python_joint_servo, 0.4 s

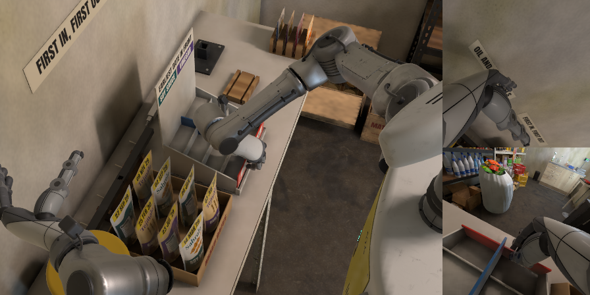R joints 34 58 -67 98 70 -97 -130, 446 -444 70, 14 -27 -95, -99 -8 -12, 0, tips 17 42 134, 24 57 133, 7 56 132, -11 59 132. L joints 39 39 -25 138 19 -68 144, 620 92 640, 43 -90 2, -88 -42 24, 104, tips 9 10 133, 25 -112 135, 7 -113 135, -11 -113 131. Torso joints 938. Base. Camera 199 435 1294, 21 -57 -79, -94 -35 0
right.servo_j([0.596, 1.006, -1.178, 1.719, 1.229, -1.694, -2.267])
right.gripper.move(0.000)
right.move_thumb(0.017, 0.042, 0.134)
right.move_index(0.024, 0.057, 0.133)
right.move_middle(0.007, 0.056, 0.132)
right.move_ring(-0.011, 0.059, 0.132)
left.servo_j([0.677, 0.679, -0.432, 2.401, 0.329, -1.187, 2.505])
left.gripper.move(0.104)
left.move_thumb(0.009, 0.010, 0.133)
left.move_index(0.025, -0.112, 0.135)
left.move_middle(0.007, -0.113, 0.135)
left.move_ring(-0.011, -0.113, 0.131)
torso.move(0.938)
base.move(0.000, 0.000, 0.000)

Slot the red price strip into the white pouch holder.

right.servo_j([0.599, 0.961, -1.211, 1.677, 1.184, -1.703, -2.232])
right.move_thumb(0.022, 0.066, 0.125)
right.move_index(0.022, 0.045, 0.128)
right.move_middle(0.006, 0.047, 0.127)
